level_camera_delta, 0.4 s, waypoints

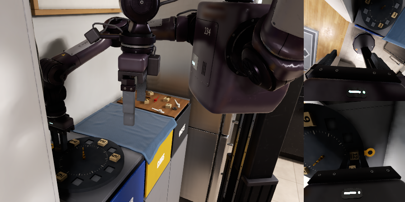R -308 500 691, 0 100 0, -90 0 43, 27. L -24 211 446, 0 100 0, 15 0 99, 110. Base. Camera 553, 2 40 91, 100 -5 0

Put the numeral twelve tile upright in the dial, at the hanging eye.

R500505500500500500510 L500500500500500500500 B500500500
